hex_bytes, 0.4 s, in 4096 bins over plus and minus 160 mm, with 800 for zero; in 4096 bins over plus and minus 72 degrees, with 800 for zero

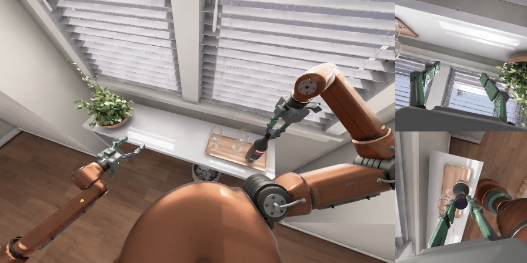R 345 511 343, -1 100 -1, 15 -1 -99, 33. L -361 659 368, 36 42 83, -92 0 40, 112. Camera 863, 0 83 56, 100 0 0

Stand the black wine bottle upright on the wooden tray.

92774190D800800800FFF8008008008008008002F5
